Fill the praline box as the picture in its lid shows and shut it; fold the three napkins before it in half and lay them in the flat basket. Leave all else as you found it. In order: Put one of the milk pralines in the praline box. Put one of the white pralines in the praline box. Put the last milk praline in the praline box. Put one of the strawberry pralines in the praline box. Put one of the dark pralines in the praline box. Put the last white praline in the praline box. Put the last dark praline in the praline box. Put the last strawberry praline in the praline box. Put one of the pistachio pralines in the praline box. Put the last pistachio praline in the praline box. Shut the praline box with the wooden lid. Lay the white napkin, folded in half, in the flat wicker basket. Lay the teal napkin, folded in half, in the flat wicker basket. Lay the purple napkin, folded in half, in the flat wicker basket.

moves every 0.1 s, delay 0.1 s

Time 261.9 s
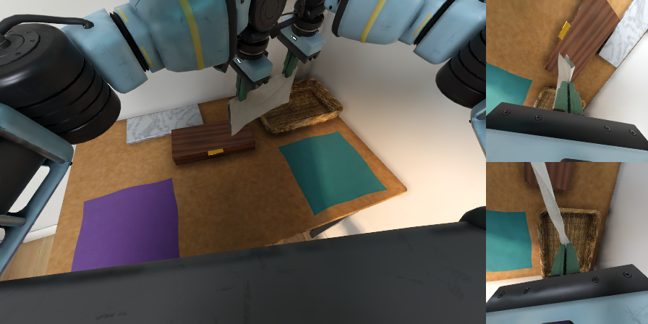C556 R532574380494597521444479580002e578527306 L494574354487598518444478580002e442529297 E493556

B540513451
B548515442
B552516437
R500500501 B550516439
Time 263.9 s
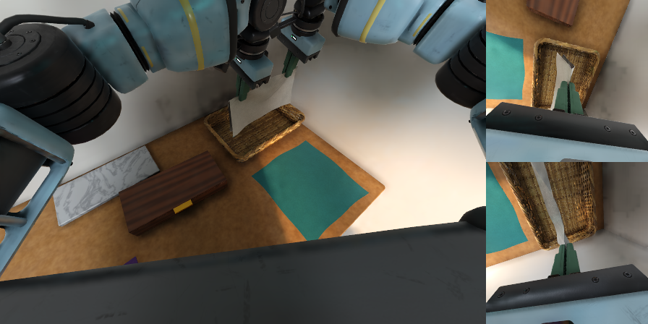C557 R532575380494598521444479580002e578527305 L494574353487598517443479580002e443528296 E493556

hold
hold
hold
hold
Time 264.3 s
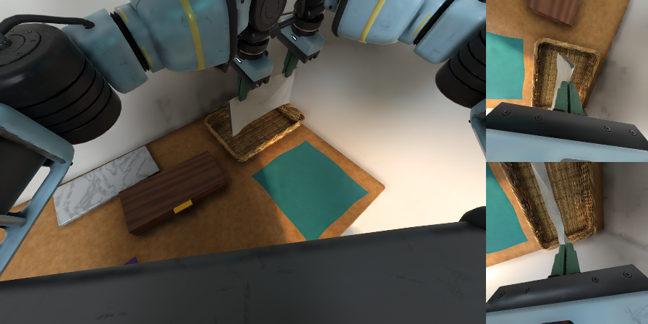C557 R532575380494598521444479580002e578527305 L494574353487598517443479580002e443528296 E493556

hold
hold
hold
R497501504501500501500 L497501504501500501500
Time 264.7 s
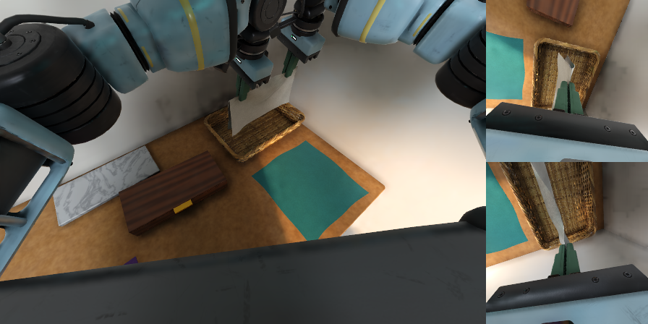C557 R532575380494598521444479580002e578527305 L494574353487598517443479580002e443528296 E493556

R494503509503500502500 L493503509503500502500
R488506516505500503500 L488506516505500503500
R483508522507500505500 L484508522506500504500
R480510526508500506500 L481509526507500506500
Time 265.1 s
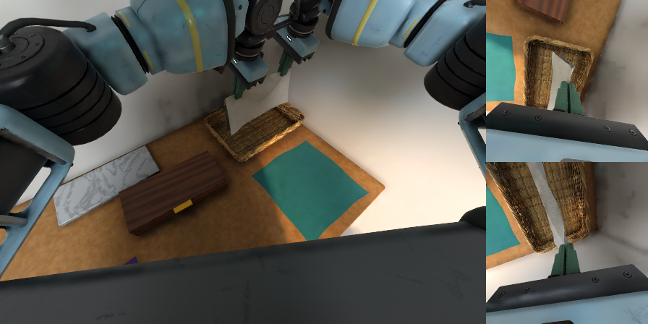C557 R527577387489596527445471578002e574529307 L490577360483596523444471578002e443530296 E493556

R481510527508500506500 L481509527508500506500
R482512524508500506500 L483511524508500505500
R484515521508500505500 L485515521508501505500
R487518517507500504500 L487518518507501505500
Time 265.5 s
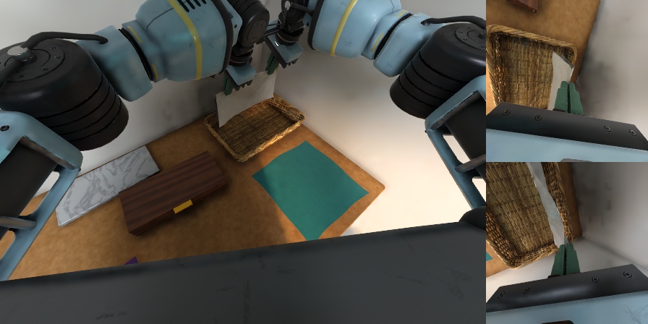C557 R520583398481590538447458574002e565535308 L482582371476591534448458574002e444533296 E493556

R489519514506500504500 L489519515506500504500
R492520511505500504500 L492519511505500504500
R495519507504500504500 L496518506504500503500
R502515500 L501515499
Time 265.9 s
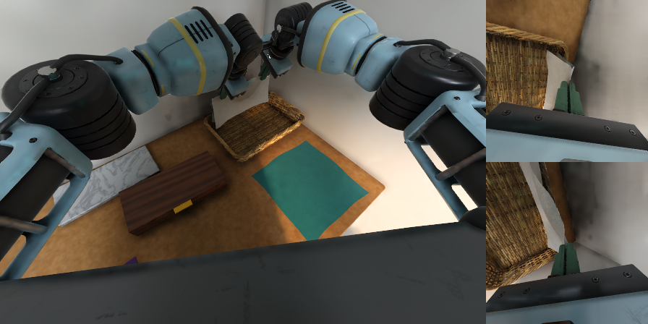C557 R516591403476586545450449570002e562541309 L479591376471586541450450571002e444538296 E493556

R507513492500500500500 L506513492500500500500e498503500
R509511487498500499500 L510512488499500499500e498501500
R510512486498500498500 L510511487498500498500
R510513487498500498500 L509513486
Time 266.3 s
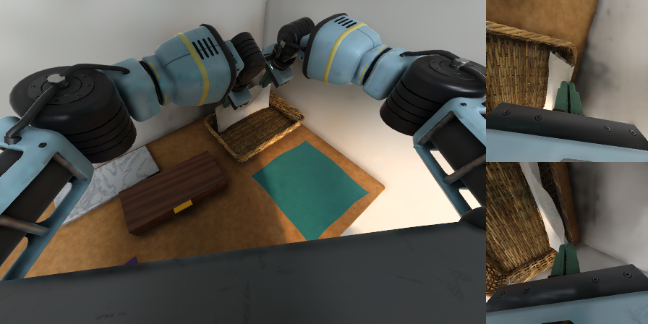C557 R520597398477587544449451571002e571543308 L482596371472587540450451571002e443540296 E493556

R510513488498500499500 L509513487498500499500
R510514487497500499500 L510514488497500499500
R509514488497500499500 L510513488497500498500
R509513488498500498500 L509513487498500498500
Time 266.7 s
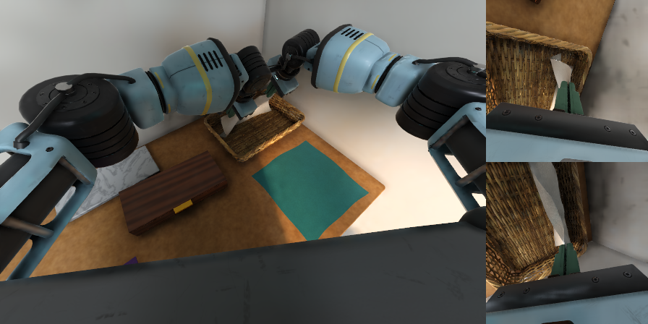C557 R524603392479589541449454573002e577544306 L486602366474589537449455573002e443542296 E493556

R509513488498500498500 L508514488498500498500
R509514488498500498500 L509514488498500498500
R509515488497500498500 L510514488497500498500
R510515488496500497500 L510515488496500498500
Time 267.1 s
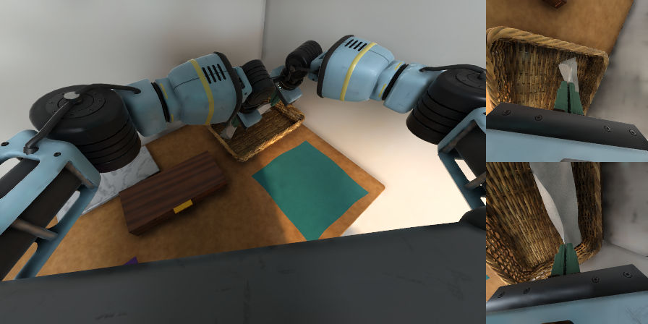C557 R528609387482591538447459574002e582546305 L490608360476591534447459574002e443546296 E493556

R509514488495500497500 L509515488495500497500
R509514488495500496500 L509514488495500496500
R509515488495500496500 L509515488495500496500
R509515489495500497500 L508514488496500497500
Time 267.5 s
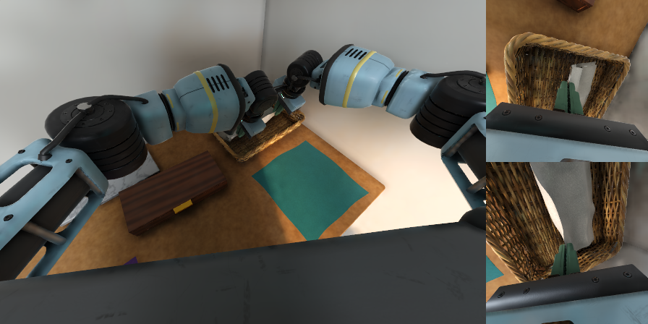C557 R532616381487594531445467577002e584547304 L494615354481595527445467577002e444550295 E493556

R508513490496500497500 L507513490497500497500e501504500
R506511491 L506512491497500498500
R505510493499500499500 L505509493498500499500
R504507495 L504507495499500499500
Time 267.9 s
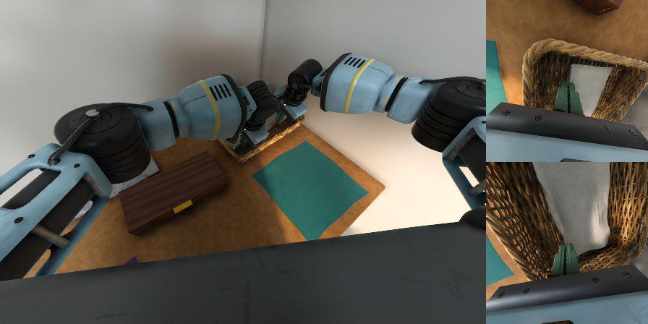C557 R534621377489596527444472578002e585549303 L497620350484596523444472578002e444552295 E493556

R502504498499500500500 L503504497
R501502499
hold
hold
hold
